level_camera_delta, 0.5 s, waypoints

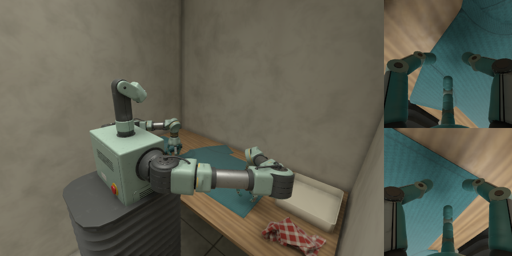R 306 663 760, 0 100 0, -71 0 -70, 53, tips 0 -35 146, 29 17 147, -30 17 146. L -118 663 1180, 0 100 0, 72 0 70, 46, tips 0 33 145, 26 -15 145, -26 -15 145. Base. Camera 1531, 1 36 93, 100 -2 0

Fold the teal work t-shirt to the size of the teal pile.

R501503500500499500499t500501500i500500500m501500500 L500503500500499500506t500501501i504498501m496498501 B500500500
